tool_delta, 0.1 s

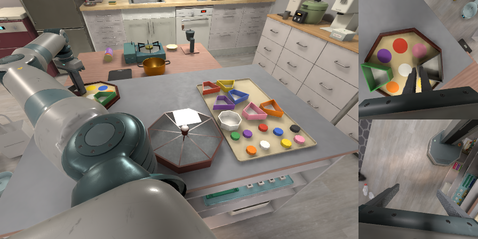R 526 243 -250, 0 100 0, -47 0 88, 128. L -516 497 736, 0 100 0, -92 0 39, 13. Base. Head 62 44. Camera 537, 0 70 72, 100 0 0

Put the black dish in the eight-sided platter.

R500500500500500500500 L500500500500500500505 B500500500
